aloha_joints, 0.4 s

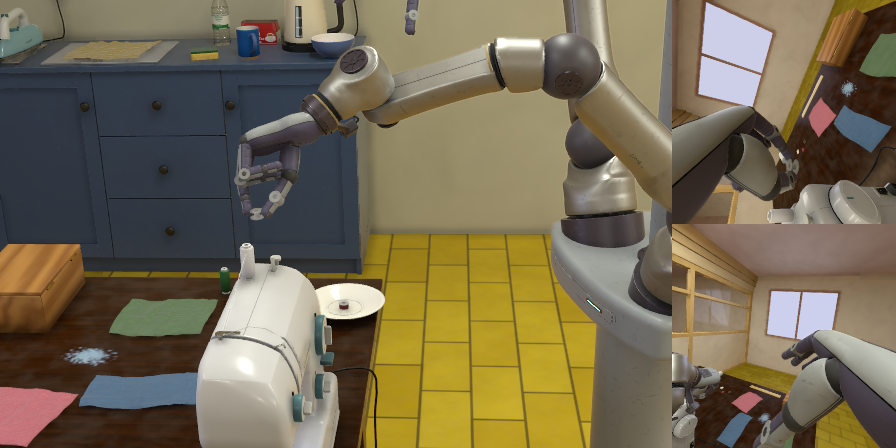R joints -33 -7 117 -86 22 105, 476 -100 545, 52 48 -71, 85 -20 50, 106, tips 16 -12 136, 28 115 137, 5 116 138, -18 116 134. L joints -16 39 77 -76 34 29, 736 200 328, 34 46 -82, -91 39 -15, 0, tips 15 -34 136, 24 -65 138, 6 -32 81, -11 -28 72. Camera 878 1680 890, -16 -91 -37, -98 19 -4
[-0.285, 0.679, 1.337, -1.322, 0.585, 0.507, 0.00, 0.015, -0.034, 0.136, 0.024, -0.065, 0.138, 0.006, -0.032, 0.081, -0.011, -0.028, 0.072, -0.579, -0.124, 2.040, -1.496, 0.387, 1.832, 1.00, 0.016, -0.012, 0.136, 0.028, 0.115, 0.137, 0.005, 0.116, 0.138, -0.018, 0.116, 0.134]

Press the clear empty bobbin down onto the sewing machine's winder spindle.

[-0.159, 0.610, 1.398, -1.342, 0.512, 0.473, 0.00, 0.016, -0.040, 0.135, 0.024, -0.060, 0.136, 0.005, -0.032, 0.081, -0.011, -0.028, 0.071, -0.579, -0.124, 2.039, -1.496, 0.388, 1.831, 1.00, 0.016, -0.012, 0.136, 0.028, 0.115, 0.137, 0.006, 0.116, 0.138, -0.018, 0.116, 0.134]
